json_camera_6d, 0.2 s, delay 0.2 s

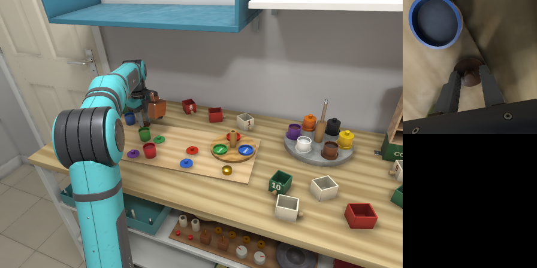R -240 -53 1183, 6 82 57, 57 -50 66, 28. Camera 641, -6 -82 -57
{"arm": {"position": [-0.240, -0.053, 1.183], "rotation": [-0.821, -0.279, 0.498, 0.568, -0.496, 0.658], "gripper": 0.028}}

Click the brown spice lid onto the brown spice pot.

{"arm": {"position": [-0.240, -0.052, 1.184], "rotation": [-0.821, -0.279, 0.498, 0.568, -0.495, 0.657], "gripper": 0.000}}
